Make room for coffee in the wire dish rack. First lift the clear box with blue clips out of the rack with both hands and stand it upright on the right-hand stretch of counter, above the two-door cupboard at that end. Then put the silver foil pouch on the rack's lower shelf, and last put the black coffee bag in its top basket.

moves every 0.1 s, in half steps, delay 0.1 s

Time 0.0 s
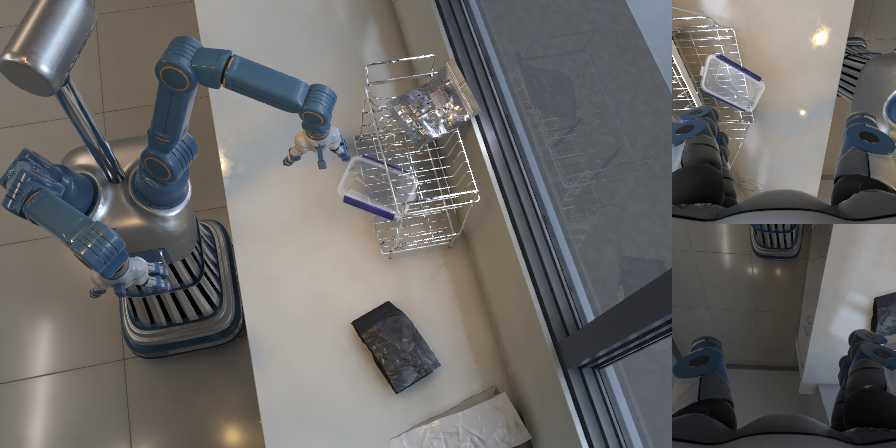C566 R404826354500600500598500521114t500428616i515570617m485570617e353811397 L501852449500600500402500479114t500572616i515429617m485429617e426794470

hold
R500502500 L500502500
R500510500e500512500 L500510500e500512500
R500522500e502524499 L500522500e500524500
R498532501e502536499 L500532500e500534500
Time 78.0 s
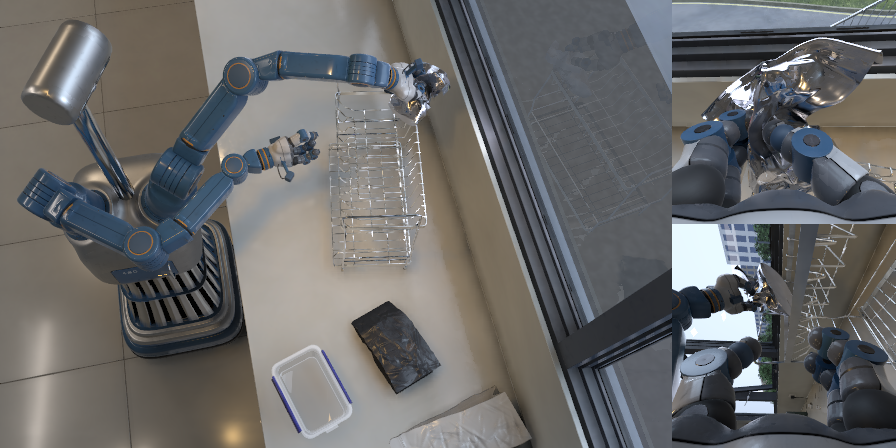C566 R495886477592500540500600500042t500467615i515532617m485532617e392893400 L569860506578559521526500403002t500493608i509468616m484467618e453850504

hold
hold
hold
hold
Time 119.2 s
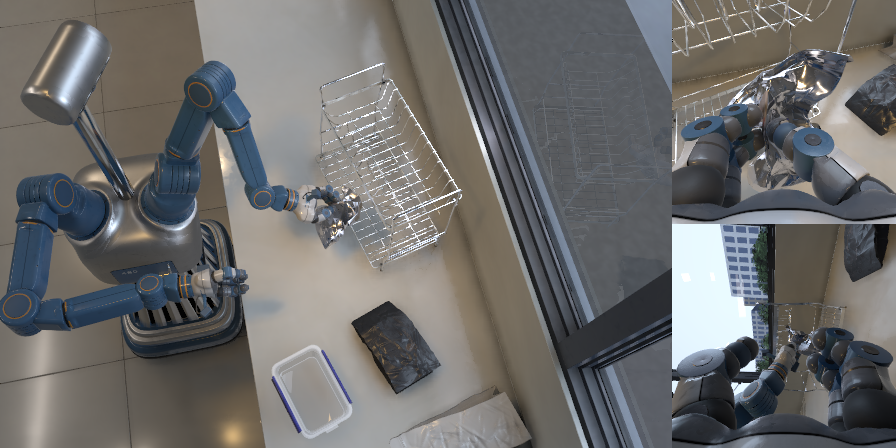C566 R452897383598500518500600500048t500464616i515535617m485535618e323893357 L511911439588548501501500400002t500496610i515471616m485470616e436825479

hold
hold
hold
hold
hold
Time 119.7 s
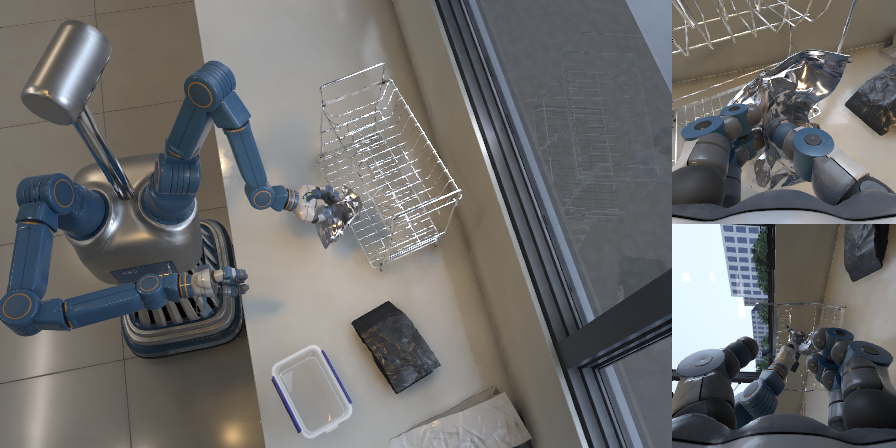C566 R452897383598500518500600500048t500464616i515535617m485535618e323893357 L511911439588548501501500400002t500496610i515471616m485470616e436825479

hold
hold
hold
hold
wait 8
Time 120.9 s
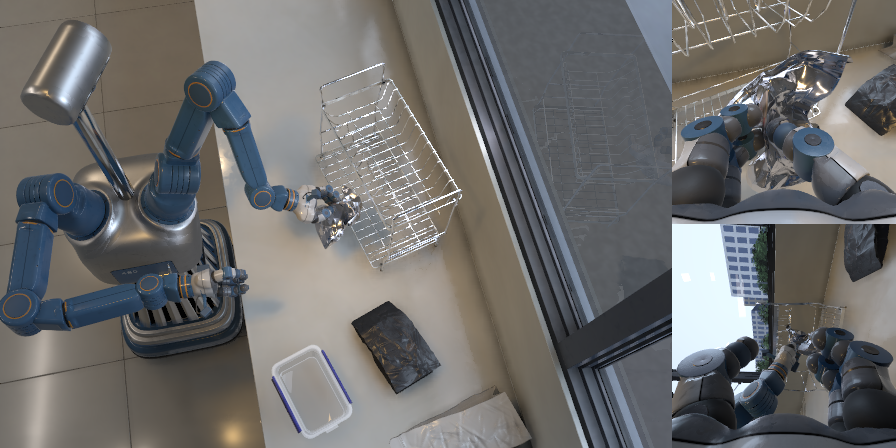C566 R452897383598500518500600500048t500464616i515535617m485535618e323893357 L511911439588548501501500400002t500496610i515471616m485470616e436825479

L519510514499500496500
L539518529499500491500
L547522533500500490500t500499499i500501499m500502499
L545522534501500487500t500497497i500503499m500504499
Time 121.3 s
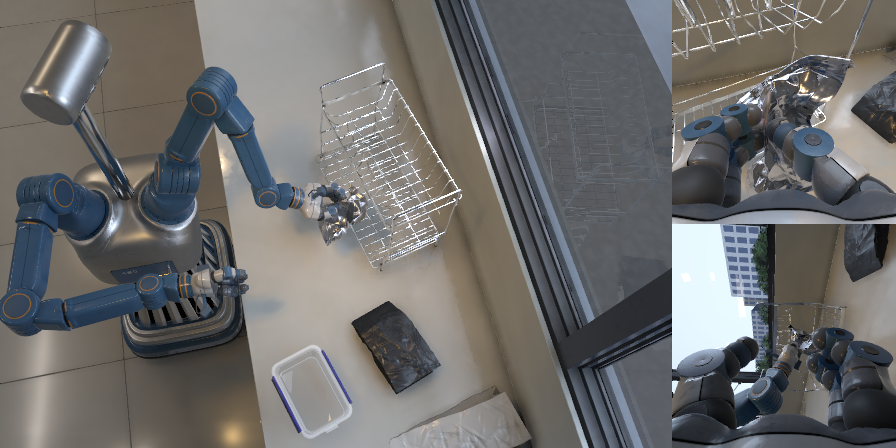C566 R452897383598500518500600500048t500464616i515535617m485535618e323893357 L517914443590544501501500400002t500496610i515471616m485470616e438825474

L547522533501500487500t500495495i500505498m500505498
L549524532499500488500t500494495i500506498m500506498
L549524532499500488500t500494495i500506498m501507498
L549524532500500486500t500493493i500507497m501508497
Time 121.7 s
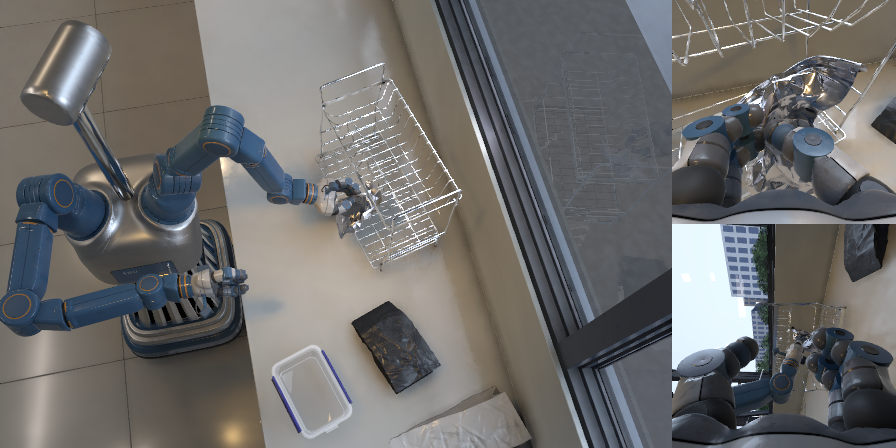C566 R452897382598500518500600500048t500464616i515535617m485535618e323893357 L527919450594535501501501400000t500494609i515473615m484473615e444827449

L549524532500500483500
L548526530500500483500
L546528529500500486500t500496496m501506498
L546530529499500488500i500502500
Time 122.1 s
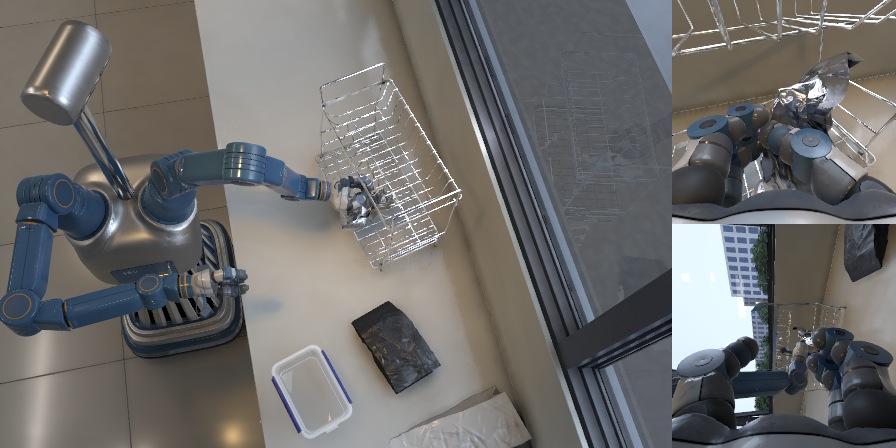C566 R452897382598501518499600500048t500464616i515535617m485535618e323893357 L538925457597524501501501400000t500490605i515478613m483475614e458840435

L545532530t500498498
L545532530499500496500
L544532528500498500500e534550496
L543534527499500506500i500502499e527542501
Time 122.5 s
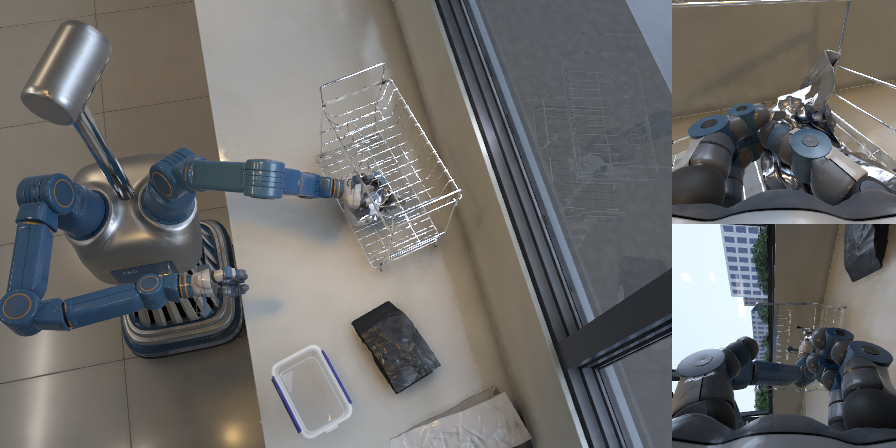C566 R452897383598500518499600500048t500464616i515535617m485535618e323893357 L549932463598519501501500400000t500490605i515478614m483476614e469854432

L540534526500500510500
L537534526502500513500
L536532524500500514500
L534532521500498514500
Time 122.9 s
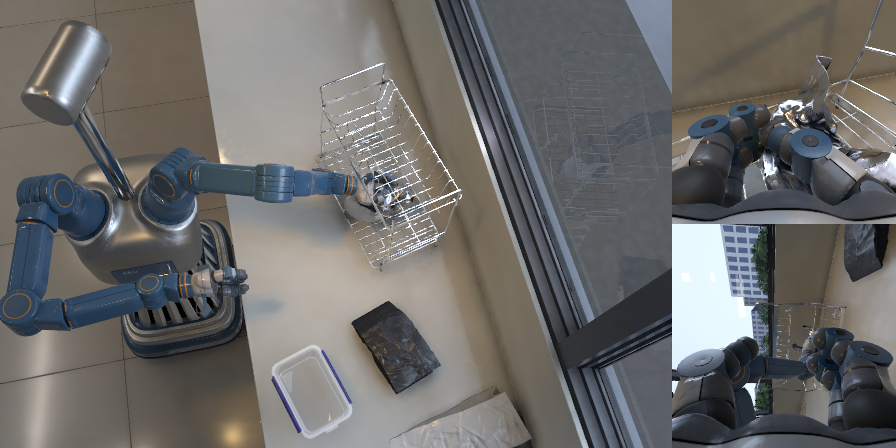C566 R452897383598500518500600500048t500464616i515535617m485535618e323893357 L557940469596527501501500400000t500490605i515479613m482476614e474862434

L531530520501498516500
L528526520500500514500
L516518513
L505508504501500502500
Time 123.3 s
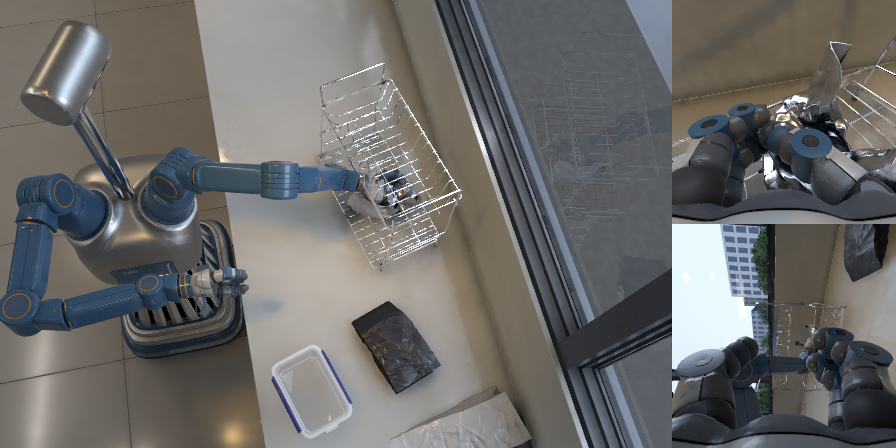C566 R452897382598500518500600500048t500464616i515535617m485535618e323893357 L564945473593537501501500400000t500490605i515479613m482477614e477866438

hold
hold
hold
hold
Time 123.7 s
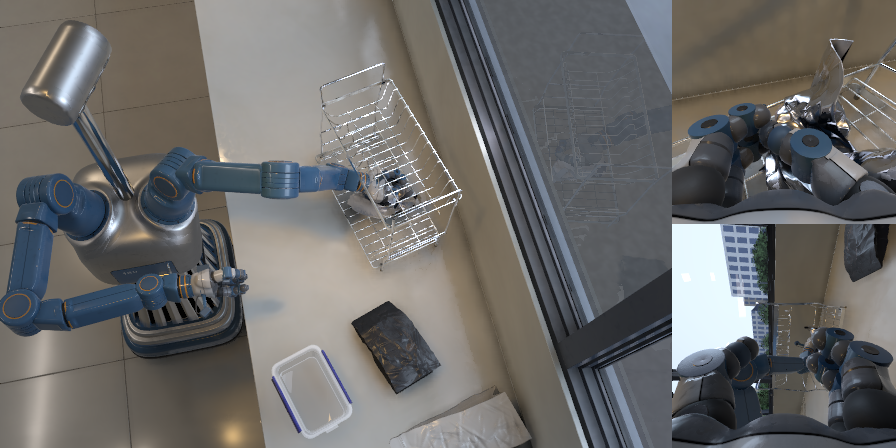C566 R452897382598500518500600500048t500464616i515535617m485535618e323893357 L564946473592538502502500400000t500490605i515479613m483477614e478866438

hold
hold
hold
hold
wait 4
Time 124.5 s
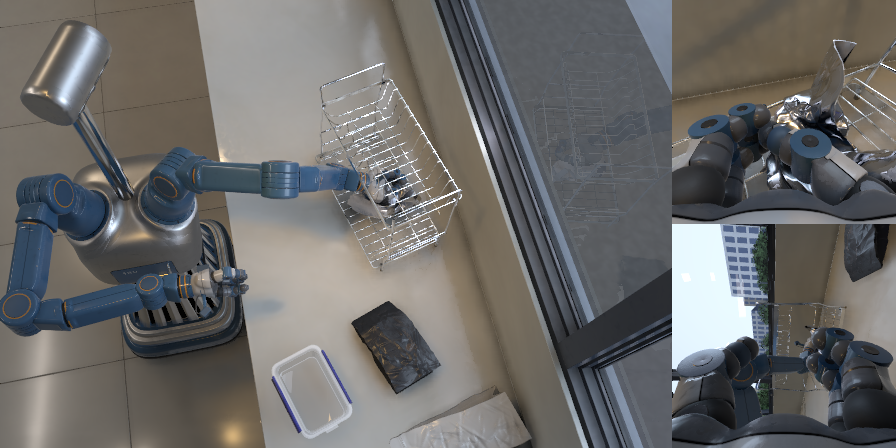C566 R452897382598500518500600500048t500464616i515535617m485535618e323893357 L564946473592538502502500400000t500489605i515479613m482477614e478866438

hold
hold
L495482506502498489500t500502502i500499501m503501500
L484464511501496480500t500525516i500479507m503482506
L470458509503494479500t500551519i500451503m503458504e490488485
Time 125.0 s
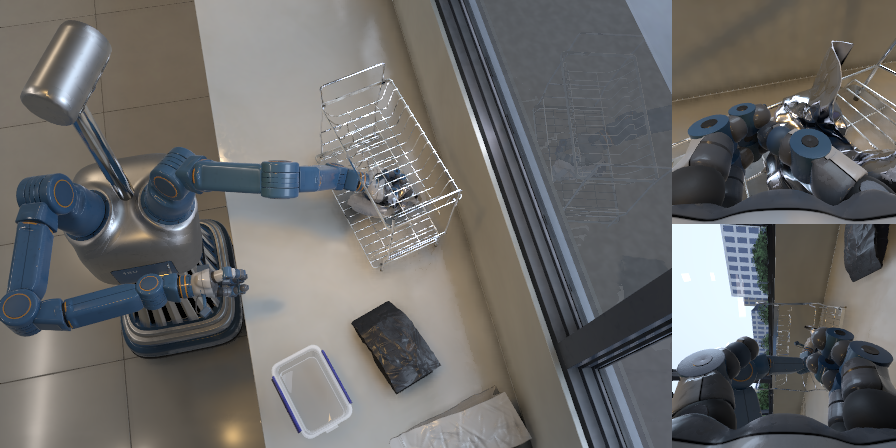C566 R452897382598500518500600500048t500464616i515535617m485535618e323893357 L563944473593536502502500400000t500489604i515479613m482476614e477865438

L459460504501494480500t500574511i500443496m501444495e486484480
L443464495500492483500t500583487i500458494m500458494
L428468491501490487500t500570472i500473490m500472490
L419470488503490493500t500540478i500486492m500486492
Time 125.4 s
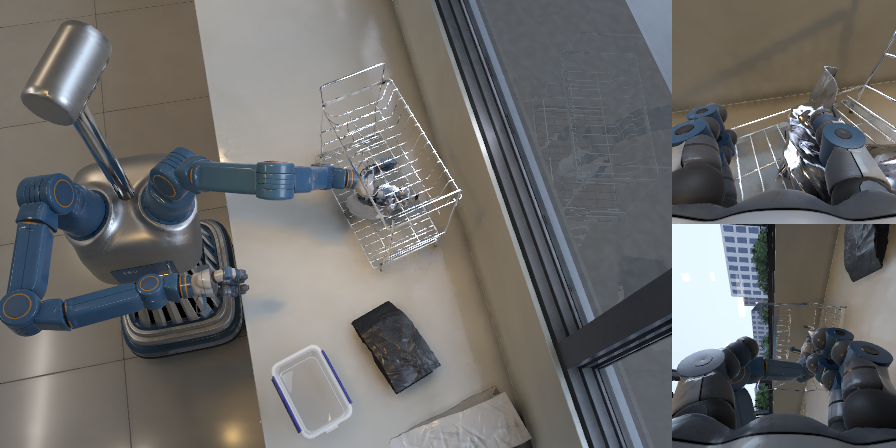C566 R452897382598500518500600500048t500464616i515535617m485535618e323893357 L554936474597523507507500400097t500551623i516431617m485432617e474861435

L415474486502490499500t500513491e461450486
L411476483499488506500t500498502e451440492
L410478482497486514500e440426507
L413488487495486525500e433420526
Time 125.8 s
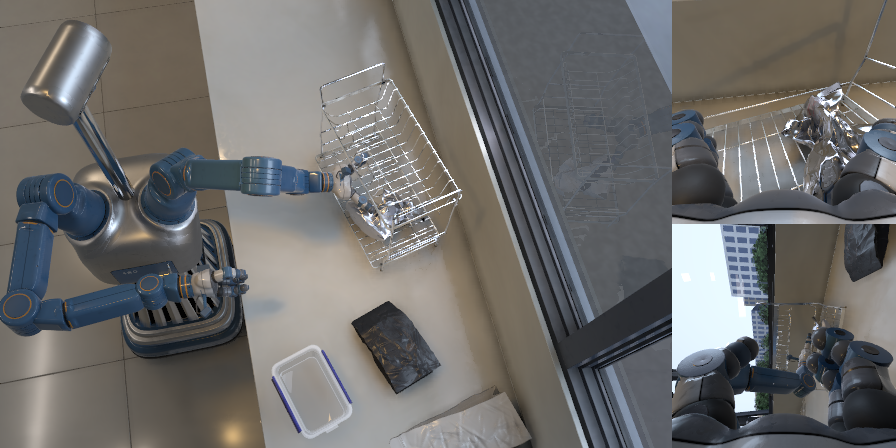C566 R452897382598500518500600500048t500464616i515535617m485535618e323894357 L536931471596523515515500401114t500588604i515418610m485419610e465849433

L421502491494486533500
L436518495491486540500t500499501
L448528499491486543500
L457530501489488544500
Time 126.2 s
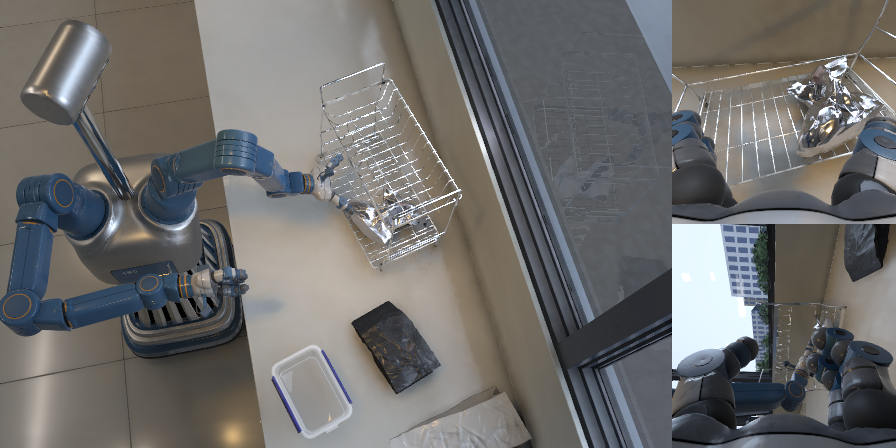C566 R452897383598500518500600500048t500464616i515535617m485535618e323894357 L520931469586546523526500403114t500585607i515417609m485418610e452834441

L461532503489490544500
L463532503489490544500
L467530501491490543500
L473524499493492532500
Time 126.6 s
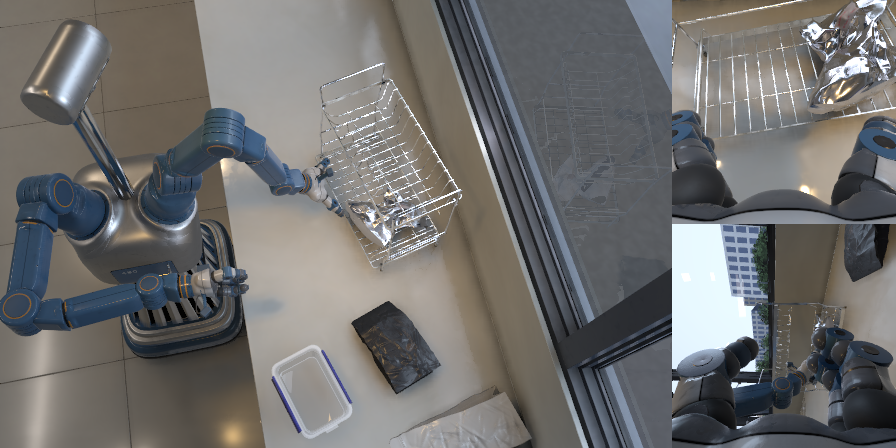C566 R452897383598500518500600500048t500464616i515535617m485535618e323894357 L511938469564573525533503406114t500584607i516417609m485418610e445828448

L482516498495494521500
L491506501496496512500
hold
L498500501
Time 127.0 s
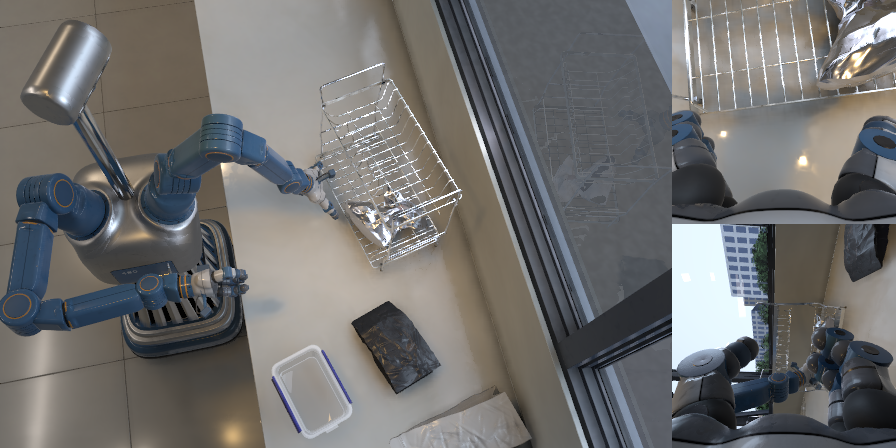C566 R452897383598500518500600500048t500464616i515535617m485535618e323893357 L507942469549584524537505407114t500584607i515417609m485418610e445828445

hold
hold
L504514502
L509538506e539526497
L514554510
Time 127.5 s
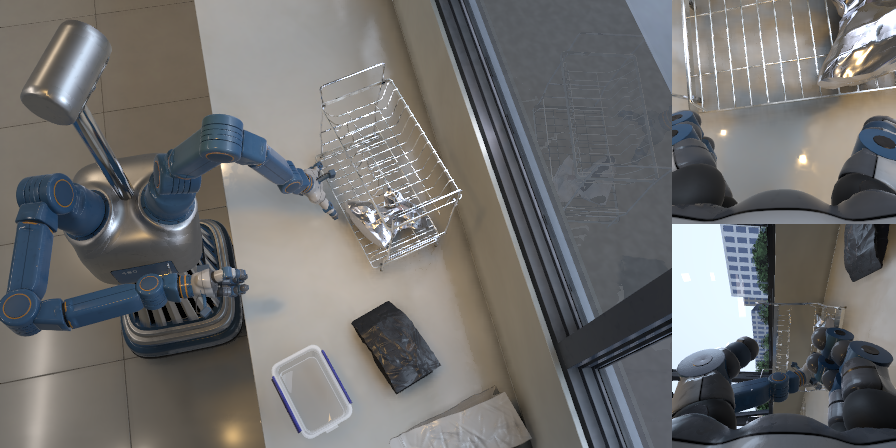C566 R452897383598500518500600500048t500464616i515535617m485535618e323893357 L507944469549584524537505407114t500584607i515417609m485418610e449831444

L518564509
R500498500 L523562513500502500500
L535540522500506500500
L546514532500510500500
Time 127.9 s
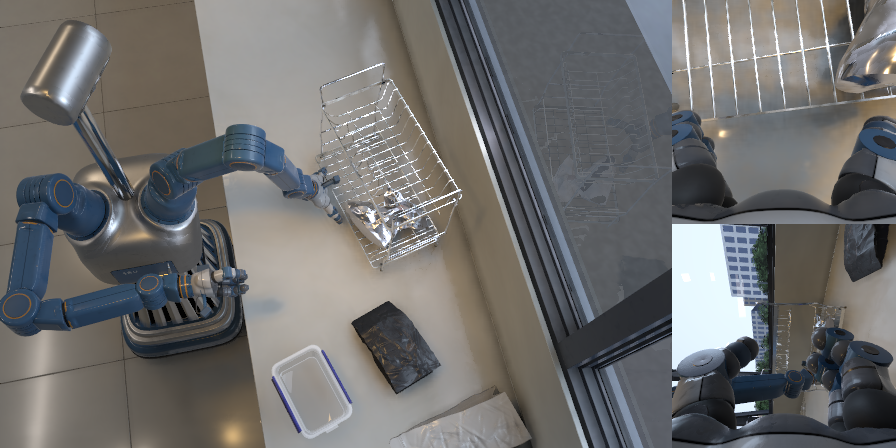C566 R452897382598500518499600500048t500464616i515535617m485535618e323893357 L511956471549584524537505407114t500584607i515417609m485418610e459839444

L556502539500514500500
L566498547499518498500
L570498549499520498500m503501501
L567498549500520500500
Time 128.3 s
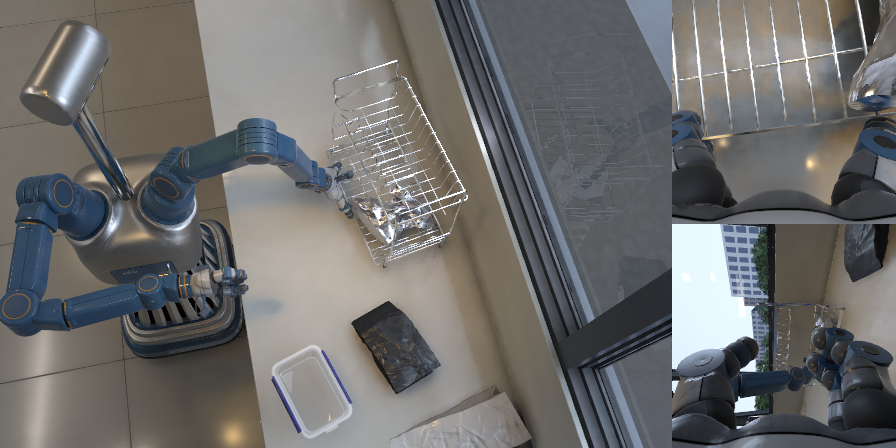C566 R452897382598500518500600500048t500464616i515535617m485535618e323893357 L524958480551584518526505404114t500585607i515417609m483416609e466844458

L557498541500518500500m503501501
L537490526499512498500t500499501
L505472497499506498500m503502501
L477456470m503501501
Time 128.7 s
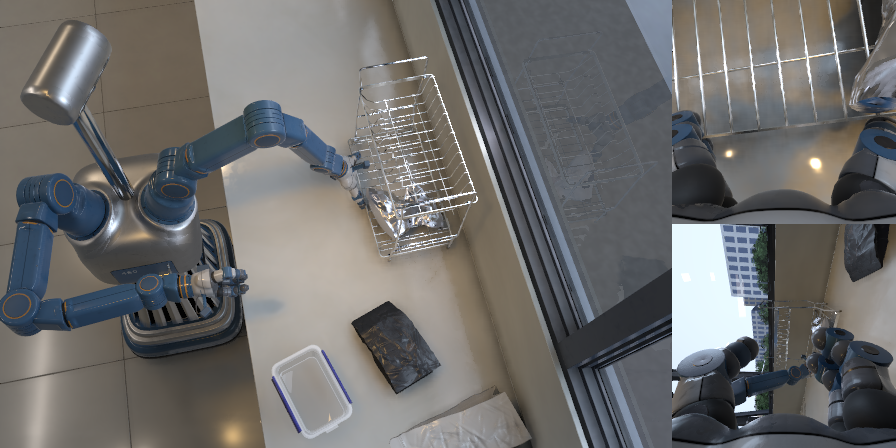C566 R452897383598500518500600500048t500464616i515535617m485535618e323893357 L533958487552584512516505401114t500585607i515417609m484417609e467846467

L464454462m501501501
L470464470m499500500
L485484486m498500500
hold
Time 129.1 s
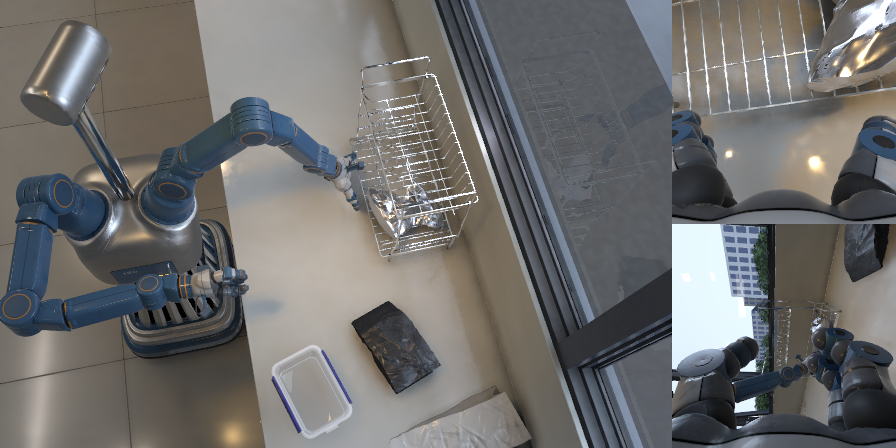C566 R452897382598500518500600500048t500464616i515535617m485535618e323893357 L528949481553584512515505401114t500584608i515417609m486418610e460838463

L500500500
hold
L498496494502502499500t500496503i500504503m500504503
L501488473504508499500t500491506i500509506m500509506
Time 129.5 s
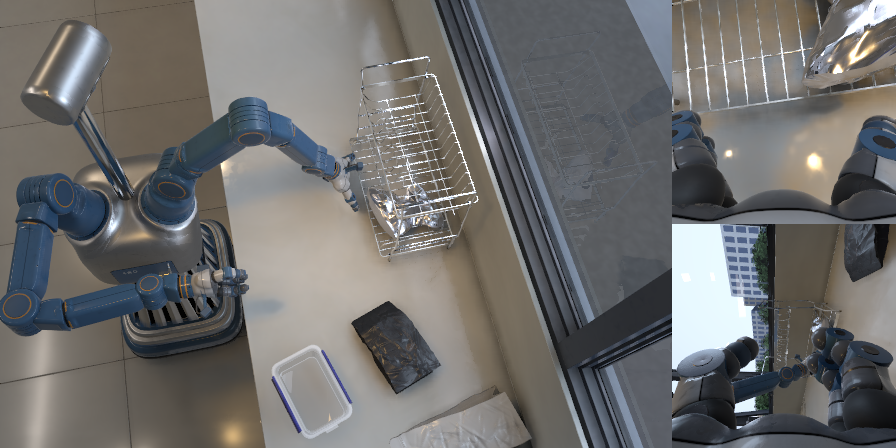C566 R452897382598500518500600500048t500464616i515535617m485535618e323893357 L527949480553584512515505401114t500583608i515417609m485418610e459837462

L502478446506516498500t500489508i500512508m500512508
L501470420509522496500t500489506i500512507m500512506
L500464405514526495500t500488503i500512504m500513503e472480444
L502462397514528495500t500488502i500513502m500514501e467482445
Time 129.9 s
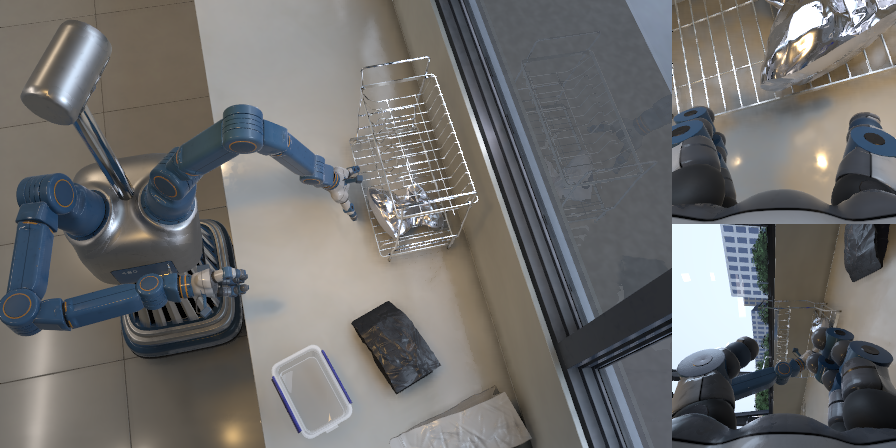C566 R452897382598500518500600500048t500464616i515535617m485535618e323893357 L528943466556582510501511401114t500573615i516427616m485429617e456835455

L501462395512528497500t500489500i500511500m500511500e465486439
L501462395512528497500t500495500i500504500m500504500
L501460392514528495500t500496500i500504500m500502500
L503460394513528494500m500503500
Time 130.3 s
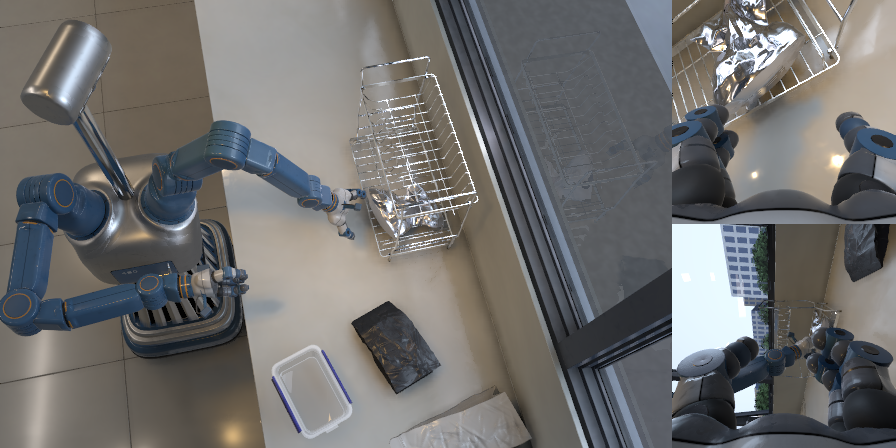C566 R452897382598500518500600500048t500464616i515535617m485535618e323893357 L528935444560580505481521404099t500562616i516439617m485440618e448831442

L503462394513530494500t500499500i499500500m500500499
L503466394512528497500t500498500i500501500m500501500
L504470393512528497500t500500499m500499500
L506478392513528494500t500499500i500502500
